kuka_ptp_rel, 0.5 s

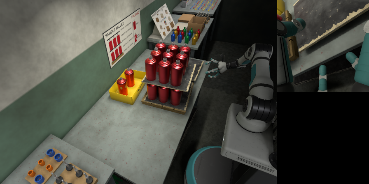R joints 83 65 72 75 65 48, 358 -638 100, 88 0 -47, -47 0 -88, 104, tips 0 -61 146, 111 -36 131, 36 49 147, -35 48 147, -111 -36 131. Torso joints 590. Base. Camera 291 724 1040, 38 -62 -69, -89 -46 -8

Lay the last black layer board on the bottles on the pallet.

PTP_REL {A1 -0.50, A2 2.51, A3 -3.38, A4 -0.08, A5 -0.10, A6 1.04}
GRIP(93.3)
SET_thumb({thumb_x 0.0, thumb_y 8.2, thumb_z 0.0})
SET_middle({middle_x -4.7, middle_y -6.1, middle_z 0.1})
SET_ring({ring_x 4.3, ring_y -5.7, ring_z 0.0})
